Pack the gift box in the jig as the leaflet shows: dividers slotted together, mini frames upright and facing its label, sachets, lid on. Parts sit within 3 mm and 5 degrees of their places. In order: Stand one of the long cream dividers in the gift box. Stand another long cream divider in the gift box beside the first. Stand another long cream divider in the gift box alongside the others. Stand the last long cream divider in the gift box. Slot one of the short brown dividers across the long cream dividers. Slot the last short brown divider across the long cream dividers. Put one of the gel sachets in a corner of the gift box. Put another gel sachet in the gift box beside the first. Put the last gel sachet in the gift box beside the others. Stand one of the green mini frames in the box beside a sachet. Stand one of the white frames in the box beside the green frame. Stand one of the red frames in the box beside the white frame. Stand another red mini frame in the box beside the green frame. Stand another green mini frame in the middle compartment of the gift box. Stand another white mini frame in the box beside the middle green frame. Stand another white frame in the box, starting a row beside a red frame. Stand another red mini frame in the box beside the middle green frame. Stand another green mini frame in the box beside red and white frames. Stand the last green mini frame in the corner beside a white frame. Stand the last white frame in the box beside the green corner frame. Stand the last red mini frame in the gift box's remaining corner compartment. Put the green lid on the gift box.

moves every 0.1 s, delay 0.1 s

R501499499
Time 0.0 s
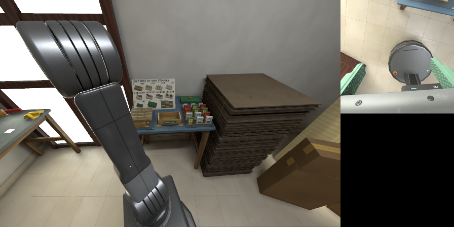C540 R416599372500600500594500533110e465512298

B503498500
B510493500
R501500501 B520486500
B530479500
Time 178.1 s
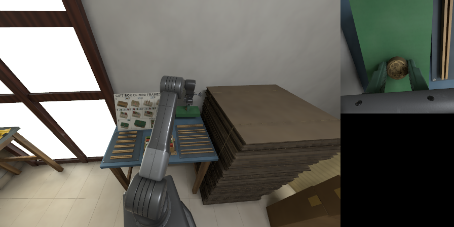C540 R542648443500600500500500400033e504556365

R500479453500499500500
R495492448
R487498447499499500500
R478499449499499500500
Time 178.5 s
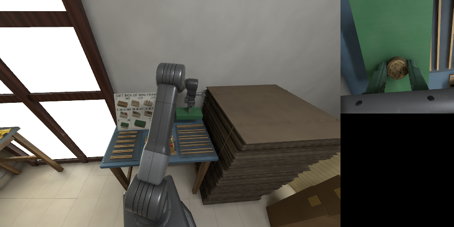C540 R539643422500600500501500400033e501539351

R470499453500498500500
R465499457
R461499460500499500500
R459500461499499500500
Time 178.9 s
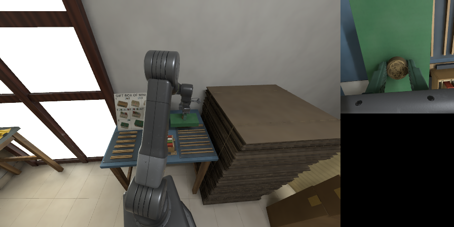C540 R524643404500600501503501400033e493527338

R459500462499498500500
R459500462
R459499462500499501500
R459499462500499501500
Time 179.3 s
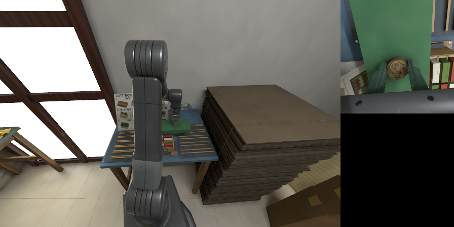C540 R507644388500600500505500400033e485520326

R459500462
R460500464
R465500468
R471500473
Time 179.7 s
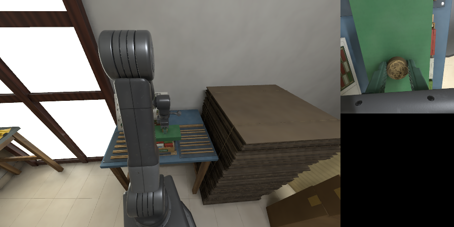C540 R490644373500600500506500400033e478515314

R480500481
R488500489
R495499495
R498499498
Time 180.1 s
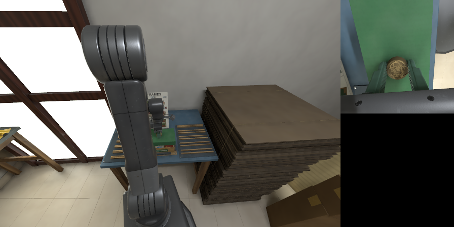C540 R484644368500600500506500400033e476514309

hold
R500500500
hold
hold
hold
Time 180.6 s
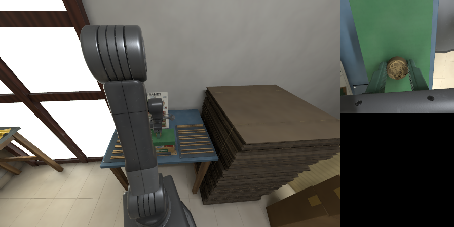C540 R483644368499600500506500400033e476514309

R500507500
R501515500500499500500
R501517500
R500514499
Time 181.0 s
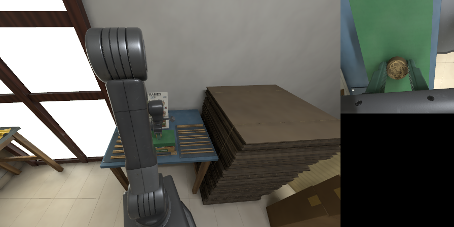C540 R484649368499600500507500400033e476515314

R500511499
R500510499
R500509499
R500508499
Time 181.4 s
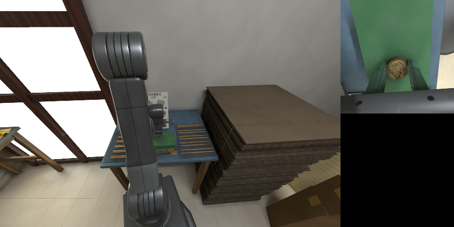C540 R484654368499600500507500400034e475517319

R500505500
hold
hold
hold
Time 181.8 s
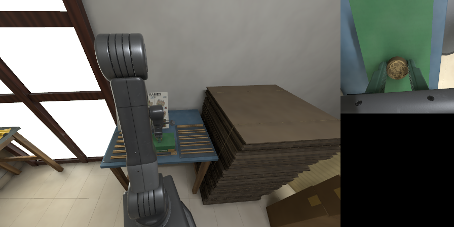C540 R484655368499600500507500400034e475518320

R500500499500500500522
hold
hold
hold
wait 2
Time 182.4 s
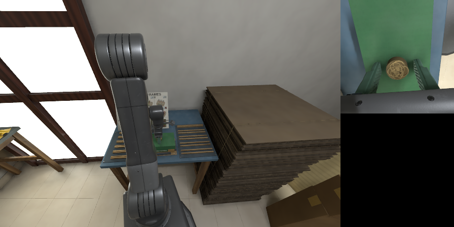C540 R484655368499600500507500400056e475518320

R500498499
R500490499
R500479500
R500466500
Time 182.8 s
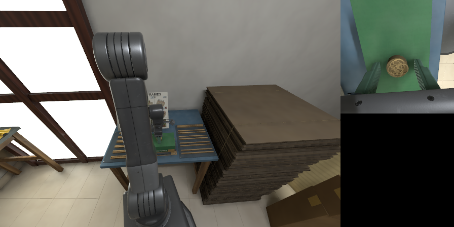C540 R484651368499600500507500400056e475516316

R500456498
R500453489
R500457480
R501473472
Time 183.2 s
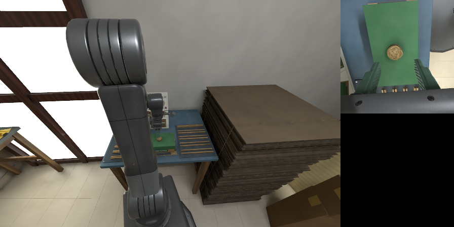C540 R484632364499600500507500400056e478511295

R502488469
R501496475
R501499484
R500500493
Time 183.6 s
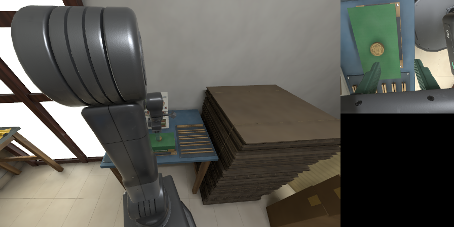C540 R484628354499600500507500400056e480510283

hold
hold
hold
hold
hold
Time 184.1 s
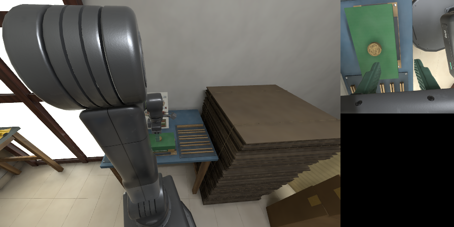C540 R484628353499600500507500400056e480510283

R500501500
hold
hold
hold
hold
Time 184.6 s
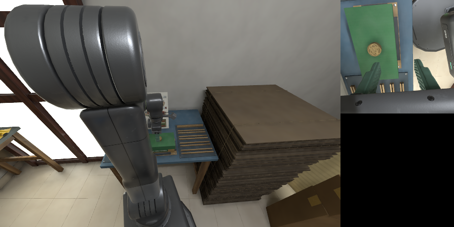C540 R484629353499600500507500400056e480510283

hold
hold
hold
hold
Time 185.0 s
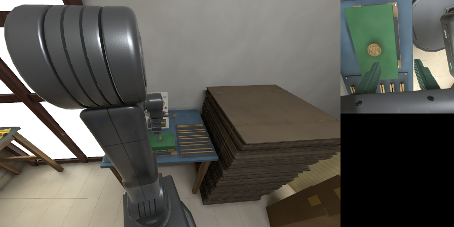C540 R484629353499600500507500400056e480510283

hold
hold
hold
hold
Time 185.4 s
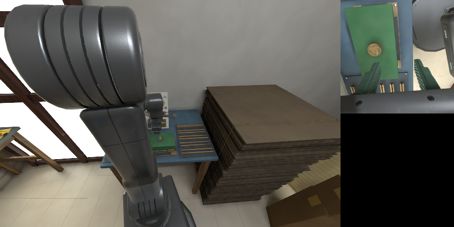C540 R484629353499600500507500400056e480510283

done
